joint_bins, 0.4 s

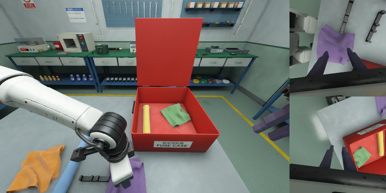R joints 114 89 -83 121 -71 105 -113, 335 -376 1052, 14 14 -98, 49 85 19, 30. L joints 110 24 -113 131 -85 67 -143, 283 78 874, -1 0 -100, 91 42 -1, 67. Torso joints 332. Base. Head 0 36. Camera 157 0 1317, 81 0 -59, 0 -100 0

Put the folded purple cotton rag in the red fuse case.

128 128 128 128 128 128 128 60 122 126 126 128 119 128 89 128 128 128 128 128 128 128
